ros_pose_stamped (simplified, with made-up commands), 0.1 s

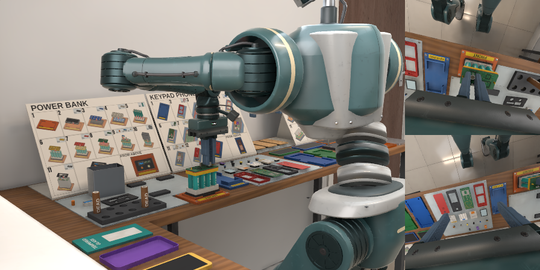R 347 -140 217, 0 0 -100, 0 100 0, 110. L 344 105 102, 0 0 -100, 1 100 0, 10. Base. Camera -625 949 402, 75 -64 -17, -65 -76 -2
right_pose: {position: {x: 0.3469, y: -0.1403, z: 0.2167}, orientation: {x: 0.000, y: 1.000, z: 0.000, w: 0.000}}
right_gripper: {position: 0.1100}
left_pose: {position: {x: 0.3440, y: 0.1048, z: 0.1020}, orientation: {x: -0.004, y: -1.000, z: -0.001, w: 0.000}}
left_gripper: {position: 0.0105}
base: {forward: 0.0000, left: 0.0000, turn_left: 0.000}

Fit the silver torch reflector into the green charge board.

right_pose: {position: {x: 0.3469, y: -0.1400, z: 0.2167}, orientation: {x: 0.000, y: 1.000, z: 0.000, w: 0.000}}
left_pose: {position: {x: 0.3440, y: 0.1047, z: 0.0972}, orientation: {x: -0.004, y: -1.000, z: -0.001, w: 0.000}}
left_gripper: {position: 0.0000}
base: {forward: 0.0001, left: 0.0000, turn_left: 0.000}
